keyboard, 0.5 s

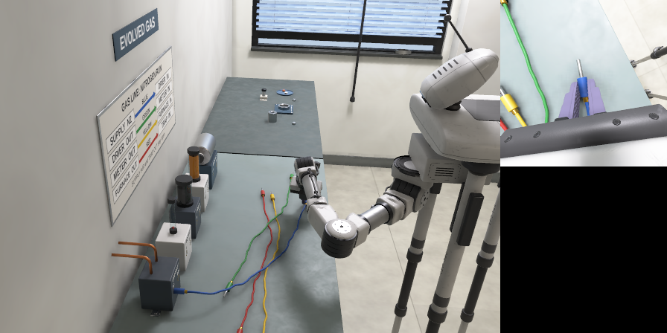R 242 939 1537, 15 89 43, 94 0 -34, 14. Base. Camera 1812, 1 46 89, 100 -2 0

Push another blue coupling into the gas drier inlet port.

> a53 r43 s5 q21 x14
